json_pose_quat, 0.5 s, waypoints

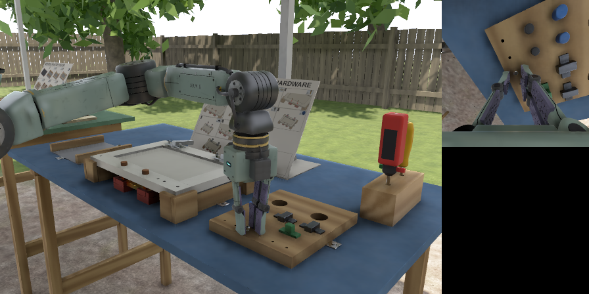R 571 -358 42, 0 0 -100, 93 -36 0, 21. Base. Camera 77 -779 360, 68 68 -26, 71 -71 0
{"arm": {"position": [0.571, -0.358, 0.042], "rotation": [0.000, -0.826, -0.564, -0.001], "gripper": 0.021}, "base": [0.000, 0.000, 0.000]}

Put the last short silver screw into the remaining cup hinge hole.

{"arm": {"position": [0.571, -0.358, 0.041], "gripper": 0.000}}
